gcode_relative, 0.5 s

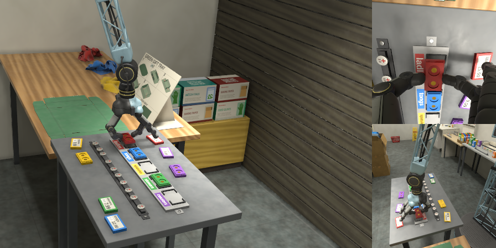R 717 -137 40, 4 -1 -100, 96 -27 4, 34, tips 0 -30 158, 30 111 168, 0 27 160, -30 111 168. Camera -316 -1491 846, 65 65 -39, 73 -68 10

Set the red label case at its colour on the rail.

G91 G1 X6.8 Y2.7 Z-6.0 A0.0 B0.0 C0.2 S18.9
